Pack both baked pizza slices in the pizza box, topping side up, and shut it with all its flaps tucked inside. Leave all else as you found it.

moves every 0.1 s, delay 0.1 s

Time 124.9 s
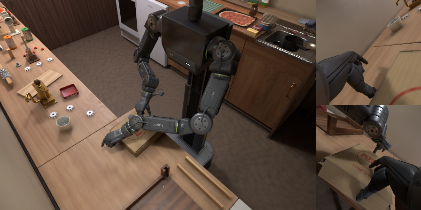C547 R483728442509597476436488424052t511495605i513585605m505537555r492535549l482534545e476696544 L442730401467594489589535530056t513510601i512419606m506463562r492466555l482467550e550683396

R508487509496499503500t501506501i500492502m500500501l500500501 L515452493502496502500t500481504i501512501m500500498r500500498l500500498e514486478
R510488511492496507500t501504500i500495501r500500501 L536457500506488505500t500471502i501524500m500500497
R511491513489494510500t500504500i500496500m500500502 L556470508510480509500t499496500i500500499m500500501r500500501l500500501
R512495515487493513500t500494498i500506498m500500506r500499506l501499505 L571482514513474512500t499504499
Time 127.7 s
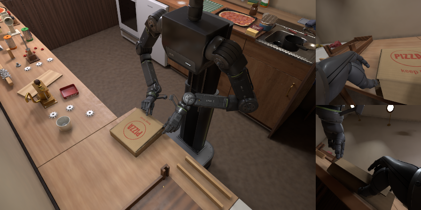C547 R488731449488553416476417450036t513506604i513573605m505537562r492534555l482533550e479691559 L510727421443582493516520597025t513486605i513434605m505463562r492466556l482467550e614694440

R497500495
hold
Lt498502500
hold
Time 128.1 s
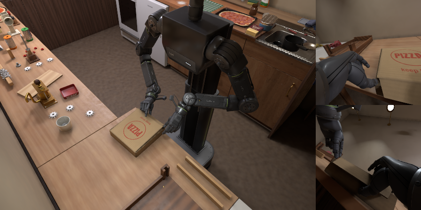C547 R487731448488553416476417450036t513506604i513573605m505537562r492534555l482533550e479691558 L510727421443582493516519597024t514485605i513434605m505463562r492466556l482467550e614694440

hold
Lt497503500
hold
R500499500 Lt496504500
R500495500
R500489500
R500484500 Lt496504500
R500481500 Lt495504500
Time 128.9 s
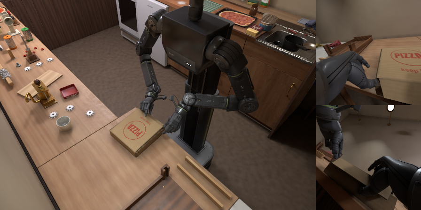C547 R487729448488553416476417450036t513506604i513573605m505537562r492534555l482533550e479691559 L510727421443582493516519597024t514486604i513434605m505463562r492466556l482467550e614694440

R500481500
R500482500 Lt495504500
R500487500
Lt495505500
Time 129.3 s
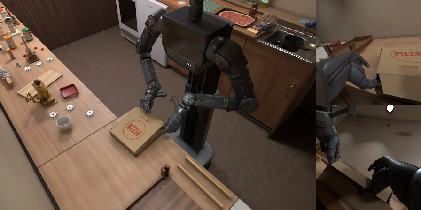C547 R487724448488554416476417450036t513505604i513573605m505537562r492534555l482533550e479689561 L510727421443582493516519597024t514486604i513434605m505463562r492466556l482467550e614694440

hold
Lt494505500
hold
hold
R499493499 Lt494505500
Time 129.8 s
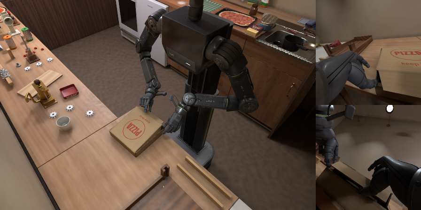C547 R487722448488553416476417450036t513505604i513573605m505537562r492534555l482533550e479689562 L510727421443582493516519597025t513486604i513434605m505463562r492466556l482467550e614694440

R499486498e503498505
R498480498e503497507
R498478497e503497507 Lt494506500
R497479497e502497505
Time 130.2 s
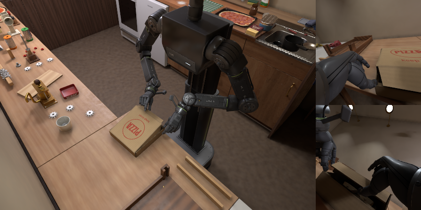C547 R487717448488553416476417450037t513505604i513573605m505537562r492534555l482533550e479688563 L510727421443582493516519597025t513486604i513434605m505463562r492466556l482467550e614694440

R498481497e502498504 L500501499t494506500
R500487499e504499504 L503491495
R503492502500502500500t500501500e507500504 L504479489498501500500t494508500i500498500
R505497504 L495467476493507498500
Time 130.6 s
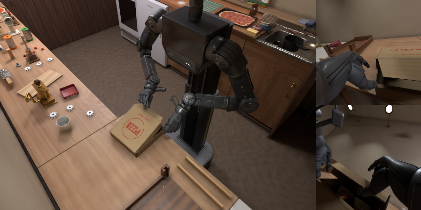C547 R486713447488554416476417450037t513505604i513573605m505537562r492534555l482533550e480688565 L510725420443582493516520597030t508491604i513434605m505463562r492466556l482467550e615694439

R507499505501503500500i500499500 L482461464487513496500t503502500i500496500e486499454
R508500505501503500500t500501500 L468460455483518494500t505498500e474500440
R507501504502503500500t500501500 L458463452481521492500t505499500i500496500
R507501505501503499500 L449469455481522492500
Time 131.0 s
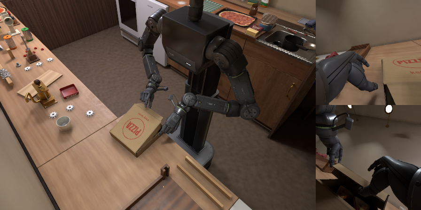C547 R488713449485555418474417450035t513506604i513572605m505537562r492534555l482533550e483688566 L503713407447584489533532589033t512492604i513430605m505463562r492466556l482467550e609694423

R507500505501503499500i500499500 L441477461482522491500t501502500i500497500
R508499505501503500500 L434486470485521491500e440497452
R508498504502504500500 L428495477487520491500
R508497502502505500500t500505500i500495500m500500499l501500499 L425501483489520491500t500502500i500498500
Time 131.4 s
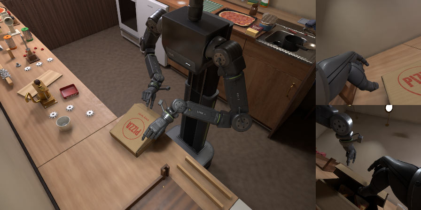C547 R490712450482556419472418450034t513507604i513571605m505537562r492534555l482533550e487688567 L484708396453587486555542572036t512494604i513427605m505463562r492466556l482467550e591694407

R507495501503507499500t500501500i500499500m500500501l501500500 L424505487490519491500
R506493499503507499500t500505500i500495500m500500499 L423507489490519491500t500503500i500497500
R505492498503507499500t499500500i500501500m500500501 L425511492490519490500t500502500i500498500
R504492497503506499500 L433520497492517491500t500504500i500496500
